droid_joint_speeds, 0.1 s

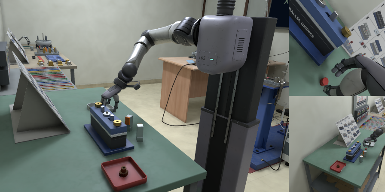R joints 136 100 8 127 23 46 -112, 380 -297 43, 0 0 -100, 99 -15 0, 30, tips 13 18 105, 19 60 106, 5 60 105, -8 34 56. Torso joints 826. Base. Camera 886 547 436, -61 -73 -31, -78 63 5

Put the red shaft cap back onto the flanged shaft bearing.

[0.01, -0.03, -0.02, 0.00, -0.01, -0.01, 0.04, 0.63, 0.000, 0.000, 0.000, 0.000, 0.000, 0.000, 0.000, 0.000, 0.000, 0.000, 0.000, 0.000, 0.000, 0.000, 0.000, 0.00]
